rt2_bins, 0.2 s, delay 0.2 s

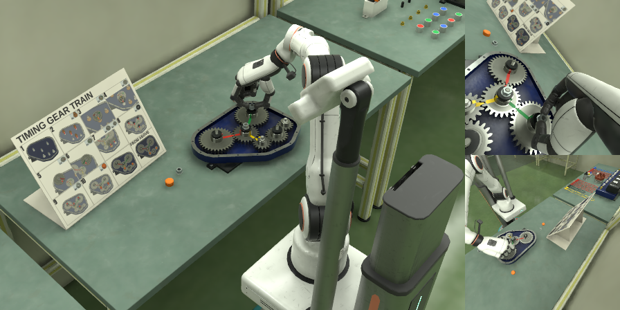R 573 -299 66, 1 2 -100, 80 60 2, 4, tips 24 47 154, 26 82 156, 9 64 89, -14 61 80, -31 59 73. Base. Camera -486 934 1322, 50 -54 -67, -73 -68 0

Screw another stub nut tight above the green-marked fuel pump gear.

0 128 128 128 128 128 125 255 128 128 128 128 128 128 128 128 128 128 128 128 128 128 128 128 128 128
